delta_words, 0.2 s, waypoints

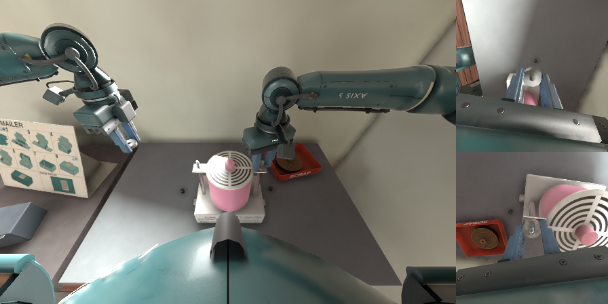R 94 327 271, 1 100 -1, -94 0 -34, 28. L -255 269 293, 0 100 0, 14 0 99, 28. Base. Head 0 46. Camera 558, 0 72 70, 100 0 0

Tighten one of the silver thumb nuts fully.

R left 1 near 1 cw 28 close 27 L right 0 close 26 B500500500
